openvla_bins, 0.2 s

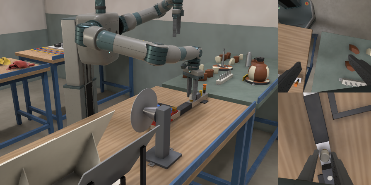R 308 21 1668, 0 94 33, -52 -28 81, 34. L 260 -409 1979, 0 94 33, 31 -32 89, 128. Base. Camera 648, -1 -94 -33

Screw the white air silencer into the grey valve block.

128 128 129 128 127 128 0 128 128 128 128 128 128 255 128 128 128
